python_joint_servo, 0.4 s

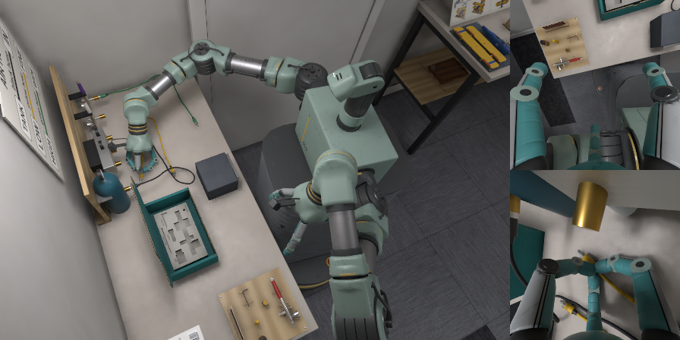R joints 86 39 -98 69 -76 63 -79, 636 -173 10, 17 58 -80, -13 -79 -60, 2, tips 0 -7 129, 9 3 132, -9 3 132. L joints 130 51 -64 132 -94 141 -23, 247 228 332, 17 1 -99, 44 -90 7, 142, tips 0 82 147, 71 -41 147, -71 -41 147. Torso joints 238. Base. Camera 474 484 1166, -17 -44 -88, -96 26 6
right.servo_j([1.494, 0.674, -1.712, 1.203, -1.326, 1.104, -1.376])
right.gripper.move(0.002)
right.move_thumb(0.000, -0.007, 0.129)
right.move_index(0.009, 0.003, 0.132)
right.move_middle(-0.009, 0.003, 0.132)
left.servo_j([2.276, 0.887, -1.125, 2.305, -1.648, 2.455, -0.404])
left.gripper.move(0.142)
left.move_thumb(0.000, 0.082, 0.147)
left.move_index(0.071, -0.041, 0.147)
left.move_middle(-0.071, -0.041, 0.147)
torso.move(0.238)
base.move(0.000, 0.000, 0.000)

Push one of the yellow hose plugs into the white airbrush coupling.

right.servo_j([1.576, 0.731, -1.710, 1.215, -1.324, 1.209, -1.420])
right.gripper.move(0.000)
right.move_thumb(0.000, -0.001, 0.126)
right.move_index(-0.005, -0.003, 0.121)
right.move_middle(0.005, -0.002, 0.121)
left.servo_j([2.276, 0.886, -1.124, 2.306, -1.647, 2.455, -0.403])
